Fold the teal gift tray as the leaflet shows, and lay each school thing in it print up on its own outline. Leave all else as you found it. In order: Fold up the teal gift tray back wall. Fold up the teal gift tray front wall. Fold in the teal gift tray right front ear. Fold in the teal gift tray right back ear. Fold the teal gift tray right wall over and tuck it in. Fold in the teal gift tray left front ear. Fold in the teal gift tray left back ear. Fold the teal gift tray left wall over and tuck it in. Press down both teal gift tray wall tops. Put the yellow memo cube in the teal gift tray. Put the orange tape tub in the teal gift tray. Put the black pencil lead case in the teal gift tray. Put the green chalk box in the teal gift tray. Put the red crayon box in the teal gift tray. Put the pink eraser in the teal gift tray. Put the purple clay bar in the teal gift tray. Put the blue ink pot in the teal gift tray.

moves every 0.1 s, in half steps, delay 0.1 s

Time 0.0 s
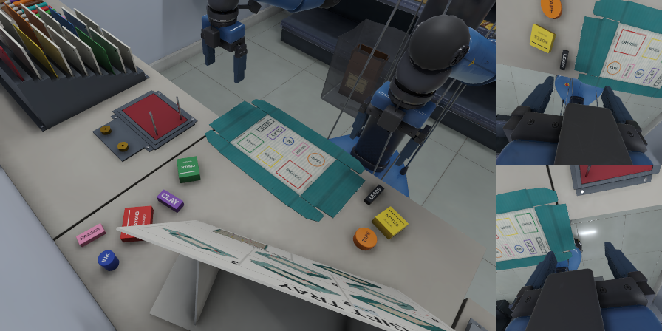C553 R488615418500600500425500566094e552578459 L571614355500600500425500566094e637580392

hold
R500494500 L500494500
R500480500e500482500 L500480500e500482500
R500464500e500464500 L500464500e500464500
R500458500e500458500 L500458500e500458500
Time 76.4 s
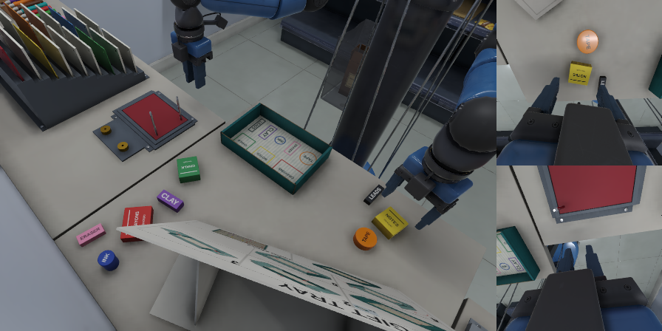C553 R468625418500600499425500566026e541577451 L582626326499600500445500584074e631577389

hold
hold
L500532498
L498562498
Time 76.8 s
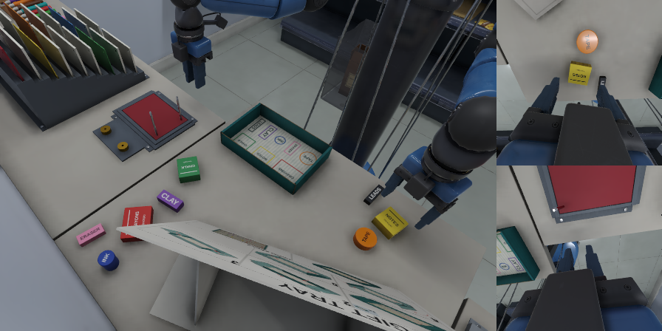C553 R468625418500600499425500566026e541577451 L582629326500600500445500584074e631577389

L498564500
L498552500500500500500
L500534500
L502518500
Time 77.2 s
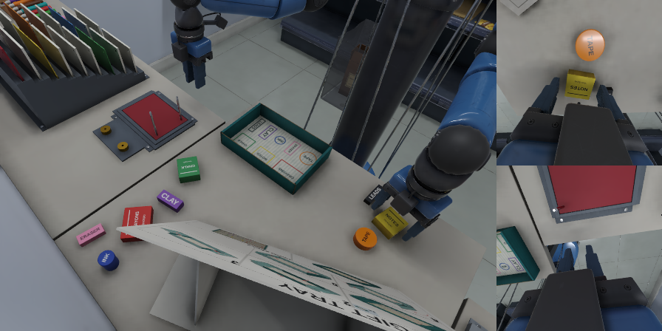C553 R468626418500600499425500566026e541577451 L581641326500600500445500584074e631577389

hold
L500502500
L500500500500500500473
hold
hold
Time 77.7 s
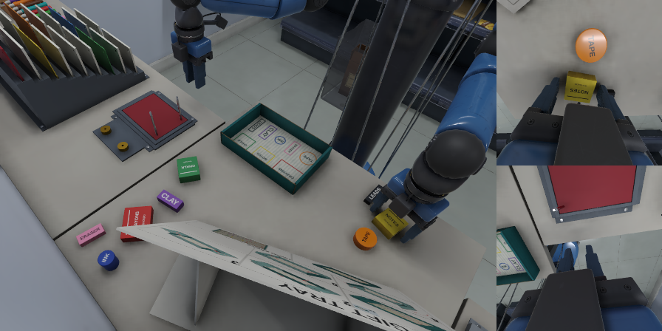C553 R468626418500600499425500566026e541577451 L582642326500600500445500584074e631577389

hold
hold
hold
hold
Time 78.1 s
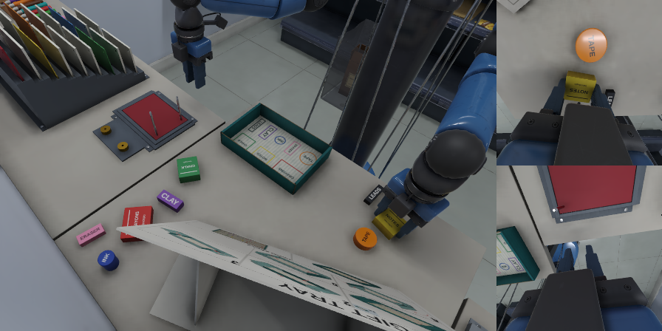C553 R468626418500600499425500566026e541577451 L582642326500600500445500584049e631577389

L500500500500500500496
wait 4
L500500502
hold
hold
hold
L500486500
L500472500
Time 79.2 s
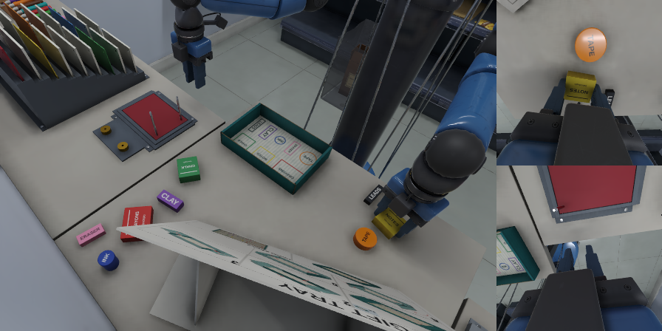C553 R468626418500600499425500566026e541577451 L581641326500600500445500584049e631577389

L502460500
L497452504
L478454515500496500500
L458458528500492500500
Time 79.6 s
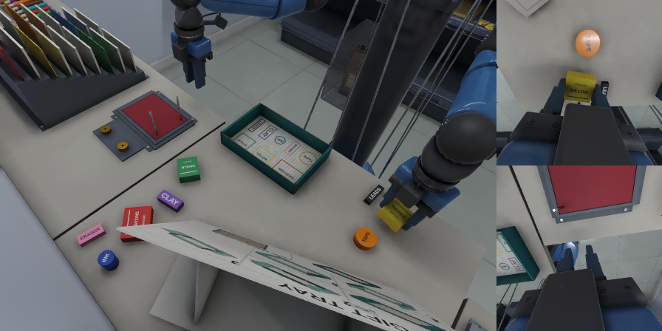C553 R468626418500600499425500566026e541577451 L580631328500600500444500583049e631577389

L437464542500492500500
L422474551502492500500
L415486559502492500500
L413496558502492500500
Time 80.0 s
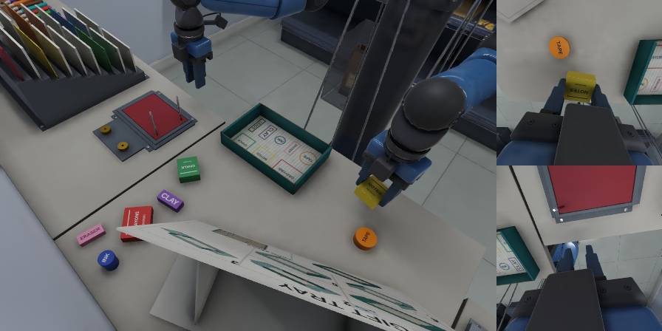C553 R468626418500600499425500566026e541577451 L563625338500600500439500579049e627577385

L413500558502490500500
L413500558500490502500
L413500560500492502500
L413500558502492500500
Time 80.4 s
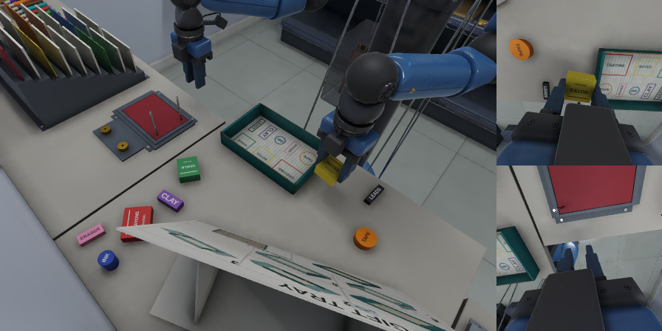C553 R468626418500600500425500566026e541577451 L544625351500600499433501575049e617576382

L413500558502492500500
L413500558502492502500
L413500558500490502500
L415498557500490500500
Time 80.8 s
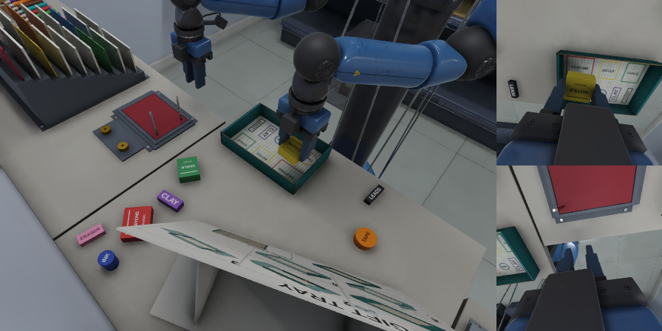C553 R468626418500600500425500566026e541577451 L525625364500600500428500570049e603573381

L433498547502492500500
L453498534502492502500
L475500517
hold
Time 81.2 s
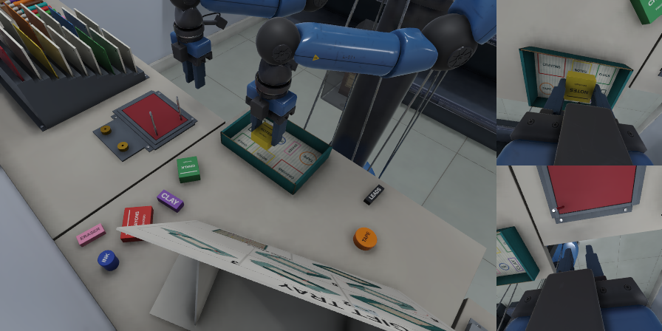C553 R468626418500600499425500566026e541577451 L513625372500600500425500566049e593569382

hold
hold
L502532498
L502562498
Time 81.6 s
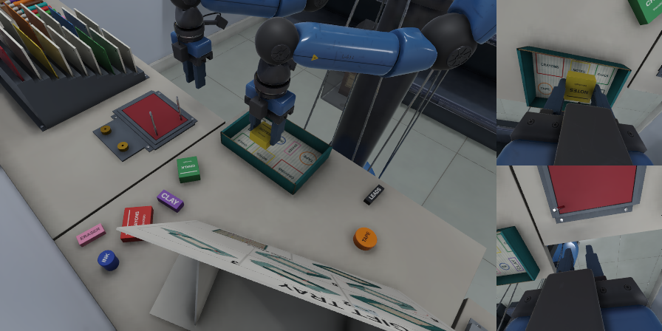C553 R468626418500600499425500566026e541577451 L514628372500600500425500566049e593569382

L500564498
L500552500
L500536500
L502520500500500500510
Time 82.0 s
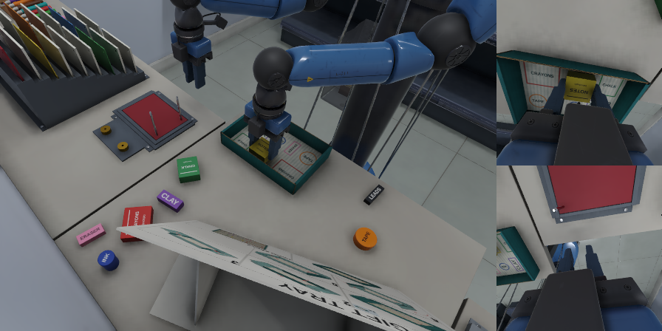C553 R468626418500600499425500566026e541577451 L514640372500600500425500566049e592569382

L502508500500500500505
L500502500
hold
hold
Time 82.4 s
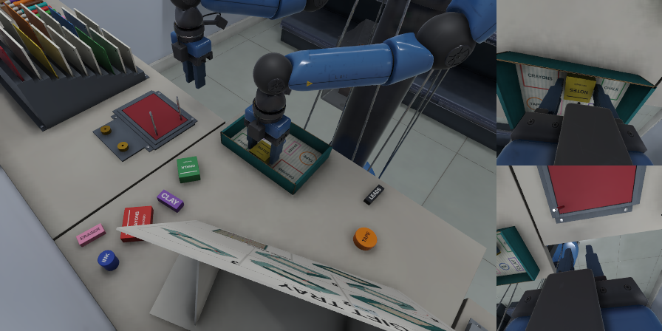C553 R468626418500600499425500566026e541577451 L514641372500600500425500566054e592569382

hold
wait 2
L500486500
L500470500
L502458500
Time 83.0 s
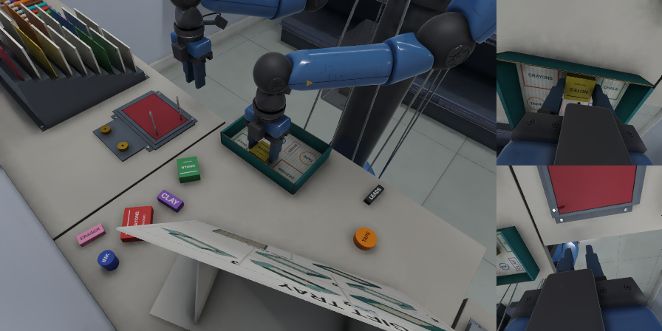C553 R468626418500600499425500566026e541577451 L514639372500600500425500566054e592569382

L504452499500498500514
L519456482500488500500
L536466463500478500500
L550476445500474500500
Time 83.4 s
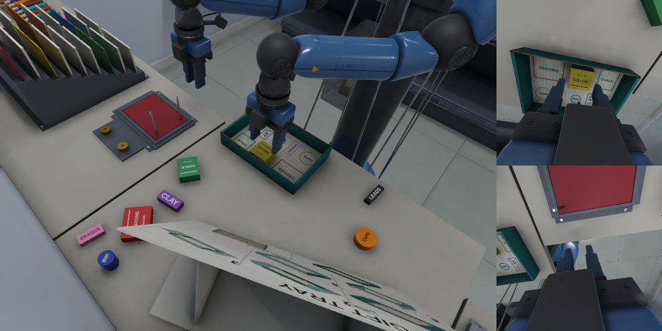C553 R468626418500600499425500566026e541577451 L515631370499600500422499563054e595570381

L560482436500472498500
L566490433500472498500
L566498431498474500500
L565500430498474500500
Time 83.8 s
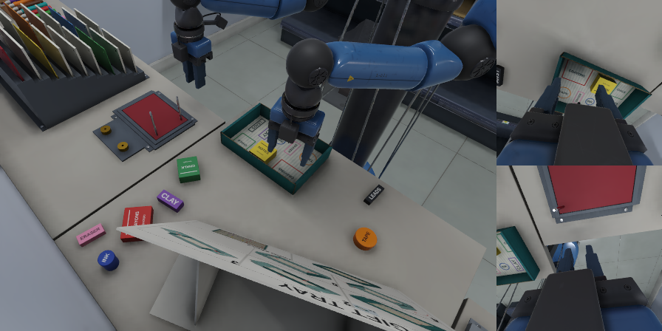C553 R468626418500600499425500566026e541577451 L528626357500600501411499545068e605573379

L565500430500472498500
L566500431500472498500
L566500431498474500500
L565500430498474500500
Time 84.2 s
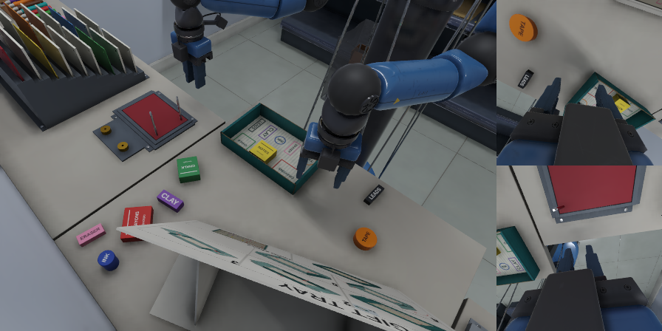C553 R468626418500600499425500566026e541577451 L545626339500600501403500523068e615576378

L565500430500472500500
L566500431500472498500
L564500434498474498500
L550500447498474500500
